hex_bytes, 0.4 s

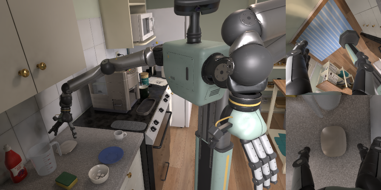R -561 696 1033, -12 92 -37, -96 -1 29, 126, tips 0 -75 145, 23 101 130, 0 73 146, -23 103 129. L 193 348 360, 0 100 0, -46 0 89, 126, tips 0 76 145, 23 -74 147, 0 -74 147, -23 -74 147. Base. Camera 790, -3 41 91, 100 9 0

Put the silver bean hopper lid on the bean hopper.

7A77EF9DF8008008000008008008008008008008008008008008008008047FE802800800800000800800800800800800800800800800800800800800800
